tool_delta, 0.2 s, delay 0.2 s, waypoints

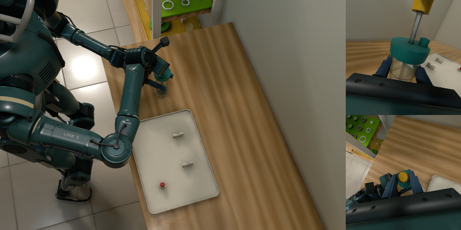R 14 1195 777, 38 81 45, 77 -1 -64, 30. L 33 1315 769, 90 9 -43, -43 0 -90, 53. Base. Camera 1404, 4 90 43, 100 -4 0

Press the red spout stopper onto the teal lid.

R501500496500500501510 L499499501500498500491 B500500500
